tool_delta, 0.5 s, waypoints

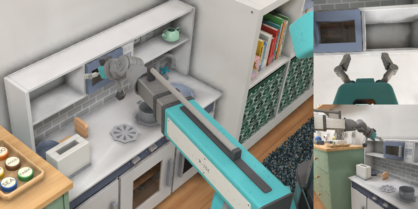R -159 991 1460, -63 51 58, -67 1 -74, 70. Camera 1326, 3 61 79, 100 -5 0

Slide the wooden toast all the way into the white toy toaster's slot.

R607501564500498500500
